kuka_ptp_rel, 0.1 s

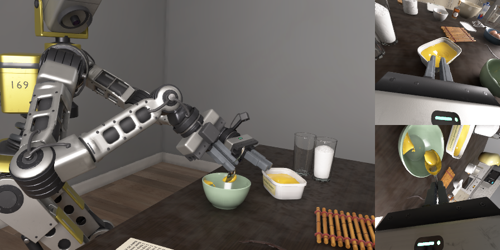R joints -15 52 28 128 45 -75 -97, 424 -423 122, 73 -10 -68, 65 42 64, 6. L joints 58 -21 -59 33 64 -18 153, 597 -264 60, 52 -77 -36, -83 -56 0, 12. Torso joints 307. Camera 117 -1179 372, 25 95 -20, 97 -25 4

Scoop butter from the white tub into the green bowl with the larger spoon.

R: PTP_REL {A1 1.58, A2 1.03, A3 -1.68, A4 -0.60, A5 0.12, A6 -1.37, A7 1.97}
R: GRIP(0.0)
L: PTP_REL {A1 -0.01, A2 0.02, A3 -0.01, A4 0.05, A5 -0.07, A6 -0.01, A7 0.08}
L: GRIP(12.0)
